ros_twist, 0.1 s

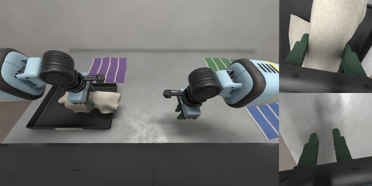R 361 -183 889, -2 0 -100, 100 1 -2, 26. L 421 218 930, 18 1 -98, -98 -2 -18, 54. Base. Head 0 55. Camera 181 0 1312, 57 0 -82, 0 -100 0

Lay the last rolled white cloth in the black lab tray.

right_twist: {linear: {x: 0.000, y: 0.000, z: 0.000}, angular: {x: 0.00, y: 0.00, z: 0.00}}
right_gripper: {position: 0.026}
left_twist: {linear: {x: 0.018, y: 0.168, z: -0.006}, angular: {x: -0.01, y: -0.20, z: 0.00}}
left_gripper: {position: 0.045}
cmd_vel: {linear: {x: 0.000, y: 0.000}, angular: {z: 0.00}}
head: {pan: 0.00, tilt: 0.00}
